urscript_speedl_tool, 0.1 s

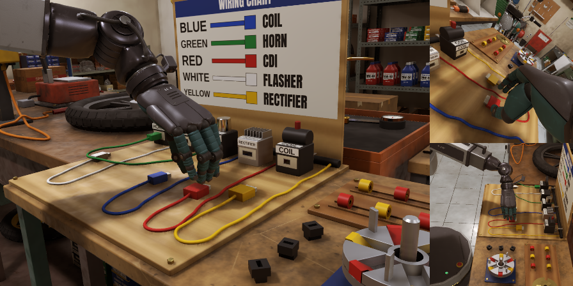R -35 191 571, 9 99 8, 78 -2 -62, 39, tips 15 21 122, 21 75 123, 4 74 122, -12 75 119, -28 77 107. Camera 237, -1 26 97, 100 5 0

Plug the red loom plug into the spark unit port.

speedl(in_tool([-0.012, -0.016, 0.089, -0.02, 0.00, 0.17]), a=5)
rq_move(168)
set_thumb([0.000, 0.070, -0.010])
set_index([0.000, -0.032, 0.000])
set_middle([0.000, -0.019, -0.002])
set_ring([0.000, 0.000, 0.000])
set_little([0.000, 0.000, 0.000])
